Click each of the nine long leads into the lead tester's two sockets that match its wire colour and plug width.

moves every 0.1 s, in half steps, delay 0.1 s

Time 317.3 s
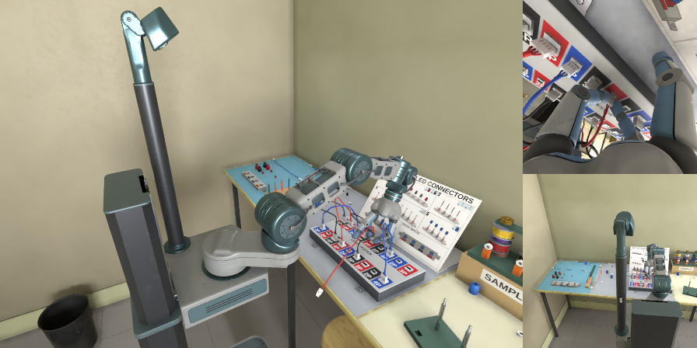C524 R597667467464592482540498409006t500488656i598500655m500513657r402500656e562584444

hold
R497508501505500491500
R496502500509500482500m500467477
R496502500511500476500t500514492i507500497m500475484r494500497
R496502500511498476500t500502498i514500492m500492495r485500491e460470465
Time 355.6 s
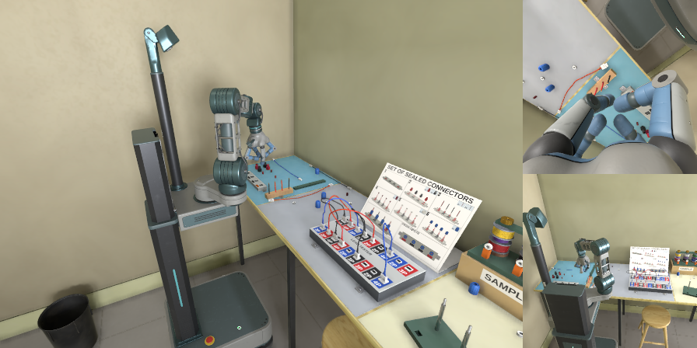C524 R495629577512599506459500591003t500500658i521500625m500521624r479500625e465542508

R553518512491484496500
R569524516489478496500
R589532519488470493500
R605538523486464491500
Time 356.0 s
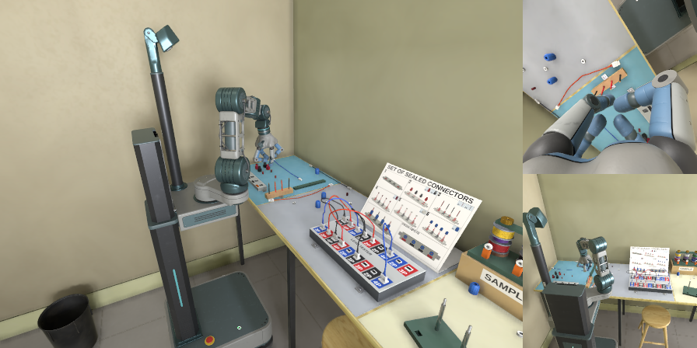C524 R509634580514599500445508583003t500500658i521500625m500521624r479500625e471543519

R613540524486460486500
R617542525485460484500
R619542524485460484500
R619544524487458482500
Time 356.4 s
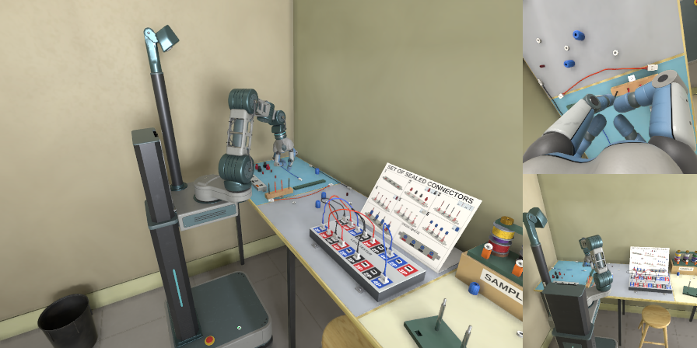C524 R533643585524597495425522562003t500500658i521500625m500521624r479500625e483548535

R619544524488458481500e550538555
R617542523491458479500
R620542522493458478500
R619544524493458478500
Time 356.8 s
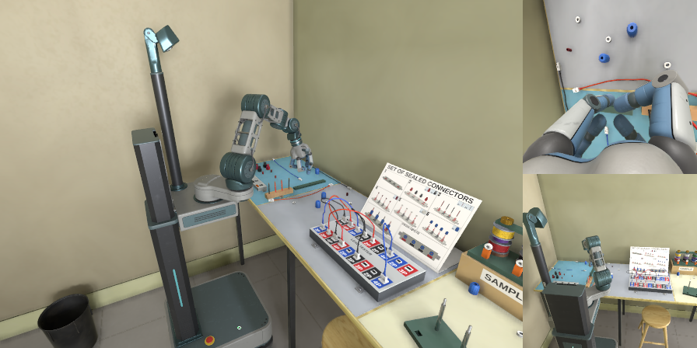C524 R559652589537593496413536535003t500500658i521500625m500521624r479500625e494556546

R619544524494458476500
R617544523496458477500
R618542521500458478500e560556510
R619542519502458477500e562560500
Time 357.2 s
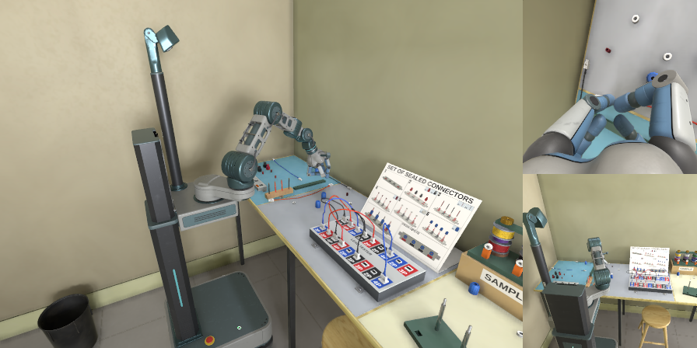C524 R584661594549587506413549506003t500500658i521500625m500521624r479500625e506566552

R611540517502460477500e558558494
R598536518503464480500e554554493
R580528515504470484500e547550490
R562520511505478487500
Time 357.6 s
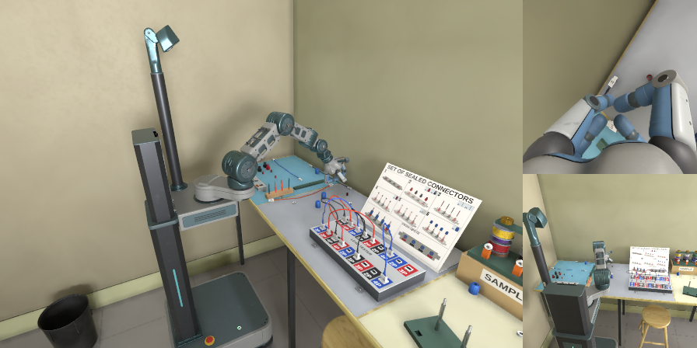C524 R605669598557580520421560485003t500500658i521500625m500521624r479500625e518578551

R542512507504484491500
R528508506503490493500
hold
R504500501
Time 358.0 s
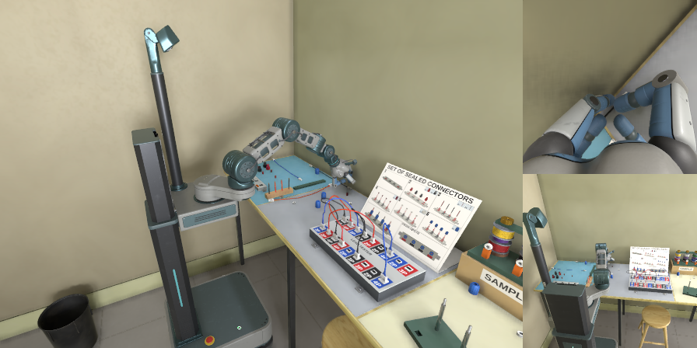C524 R612671599559577526426564480003t500500658i521500625m500521624r479500625e522582550

hold
R500500500
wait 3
R502508501502500501500
R506518502503502503500
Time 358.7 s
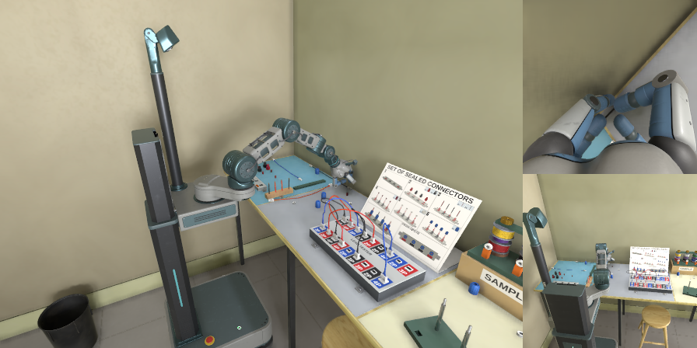C524 R612671599559576526426564481003t500500658i521500625m500521624r479500625e522583550

R507526503503502503500
R507528505504502501500
R504524501502504501500
R500520500502504501500
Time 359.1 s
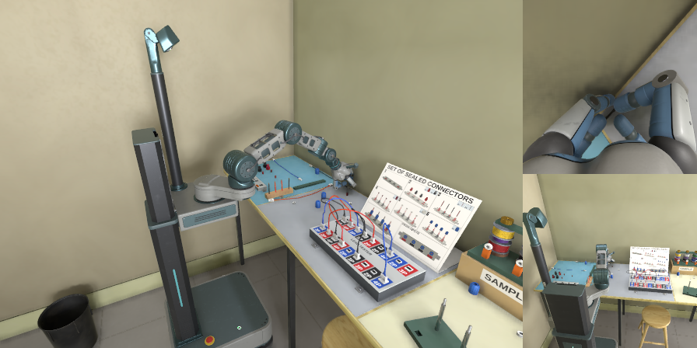C524 R613677600558577527424563483003t500500658i521500625m500521624r479500625e525587551

R498512499502502501500
R494506498500502504500
R488504493498504510500m500499500
R481500493499506513500
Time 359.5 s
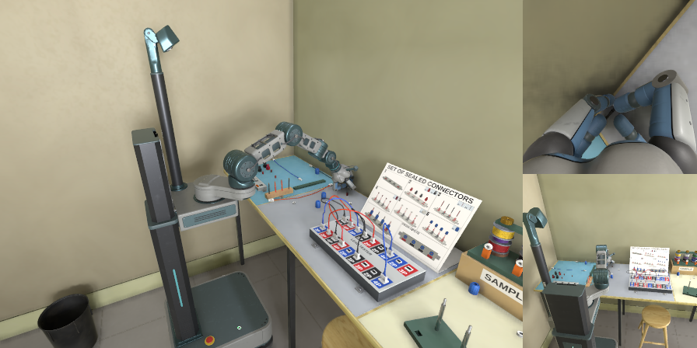C524 R612679599557578526422561485003t500500658i521500625m500521624r479500625e525587551

R475498493497508518500
R471496491498510523500
R469498491497512525500
R468498488495512524500
